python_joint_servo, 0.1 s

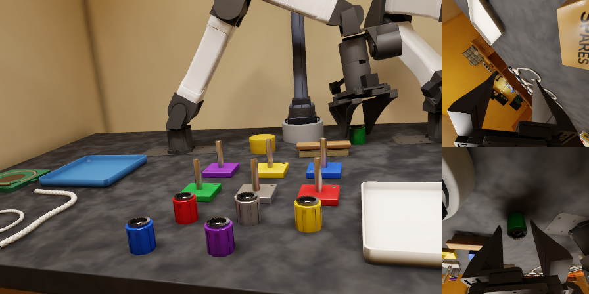R joints 90 32 84 57 103 62, 62 118 27, 23 12 -97, -46 89 1, 58. L joints -24 -56 156 27 65 25, 282 304 102, 83 -8 -55, -30 76 -57, 75. Camera 986 14 248, -94 -22 -25, -20 98 -10
right.servo_j([1.568, 0.559, 1.461, 0.995, 1.800, 1.082])
right.gripper.move(0.058)
left.servo_j([-0.426, -0.973, 2.725, 0.476, 1.138, 0.441])
left.gripper.move(0.075)

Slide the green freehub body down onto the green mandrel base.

right.servo_j([1.567, 0.566, 1.467, 0.984, 1.800, 1.081])
right.gripper.move(0.054)
